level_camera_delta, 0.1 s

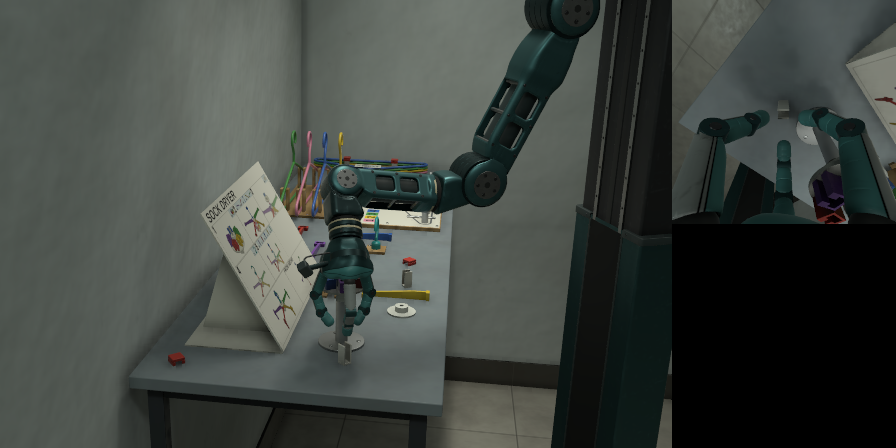R 24 604 1321, -1 100 0, -14 0 99, 41, tips 0 -29 152, 25 14 152, -25 14 153. Base. Camera 1528, 0 30 95, 100 -1 0

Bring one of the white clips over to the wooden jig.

R499507500500500500499t500501500i499499500m501499500
